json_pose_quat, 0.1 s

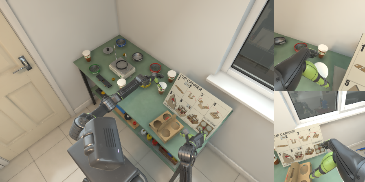R 498 -168 255, 41 58 -70, 82 -57 0, 96, tips 15 -12 123, 21 104 125, 4 106 125, -12 107 122, -28 103 103. L 742 254 133, 41 -58 -71, -82 -57 -1, 96, tips 15 13 123, 21 -106 124, 4 -106 125, -13 -107 122, -28 -105 102. Base. Camera -12 -273 1266, 40 43 -81, 71 -70 -3
{"right": {"position": [0.498, -0.168, 0.255], "rotation": [0.178, -0.818, -0.426, -0.342], "gripper": 0.096, "thumb": [0.015, -0.012, 0.123], "index": [0.021, 0.104, 0.125], "middle": [0.004, 0.106, 0.125], "ring": [-0.012, 0.107, 0.122], "little": [-0.028, 0.103, 0.103]}, "left": {"position": [0.742, 0.254, 0.133], "rotation": [0.173, 0.818, -0.429, 0.341], "gripper": 0.096, "thumb": [0.015, 0.013, 0.123], "index": [0.021, -0.106, 0.124], "middle": [0.004, -0.106, 0.125], "ring": [-0.013, -0.107, 0.122], "little": [-0.028, -0.105, 0.102]}, "base": [0.000, 0.000, 0.000]}

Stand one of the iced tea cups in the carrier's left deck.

{"right": {"index": [0.021, 0.106, 0.125], "little": [-0.028, 0.105, 0.102]}, "left": {"position": [0.743, 0.252, 0.114], "thumb": [0.015, 0.012, 0.123], "little": [-0.028, -0.104, 0.103]}}
